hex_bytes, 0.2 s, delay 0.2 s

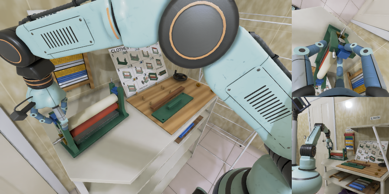R -288 345 329, -11 99 9, -76 -14 63, 45, tips 0 -47 146, 21 8 146, -21 10 147. Base. Camera 524, 2 60 80, 100 -3 0

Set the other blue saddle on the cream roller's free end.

8017F883A800800800C95800800800800800800800800800800800800
